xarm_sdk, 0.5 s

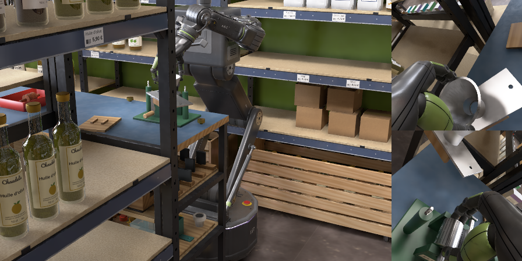R 505 136 109, 0 -1 -100, 100 0 0, 43, tips 15 18 124, 24 76 125, 6 77 125, -10 43 56, -22 41 51. L 679 239 202, -1 0 -100, -86 51 1, 68, tips 15 -5 124, 23 -89 125, 6 -87 125, -10 -43 56, -22 -42 51. Base. Camera 2108 1171 607, -82 -48 -32, -50 86 -1
right.set_servo_cartesian([504.9, 135.8, 108.6, 179.9, 0.4, 90.0])
right.set_gripper_position(382)
right.move_thumb(15.5, 18.4, 124.4)
right.move_index(23.6, 76.5, 125.4)
right.move_middle(6.5, 76.6, 125.2)
right.move_ring(-9.8, 42.8, 55.8)
right.move_little(-21.7, 41.2, 50.9)
left.set_servo_cartesian([678.9, 238.9, 202.2, 179.7, -0.3, -121.0])
left.set_gripper_position(605)
left.move_thumb(15.1, -4.8, 124.2)
left.move_index(23.4, -89.1, 125.3)
left.move_middle(6.3, -87.2, 125.0)
left.move_ring(-9.8, -42.9, 56.0)
left.move_little(-21.9, -42.2, 50.8)
base.move(0.0, 0.0, 0.0)

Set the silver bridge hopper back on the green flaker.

right.set_servo_cartesian([505.0, 135.5, 106.0, 179.8, 0.4, 90.0])
right.set_gripper_position(253)
right.move_thumb(21.2, 69.8, 101.1)
right.move_index(20.9, 47.6, 117.2)
right.move_middle(5.4, 48.7, 114.6)
right.move_ring(-9.9, 43.1, 55.7)
right.move_little(-21.0, 40.4, 51.6)
left.set_servo_cartesian([678.2, 238.8, 203.7, 179.7, -0.3, -121.0])
left.set_gripper_position(474)
left.move_thumb(16.1, -39.8, 120.2)
left.move_index(22.0, -70.6, 124.3)
left.move_middle(6.3, -69.2, 121.1)
left.move_ring(-9.9, -43.2, 56.0)
left.move_little(-21.6, -42.2, 50.7)
base.move(-0.2, 0.1, 0.0)
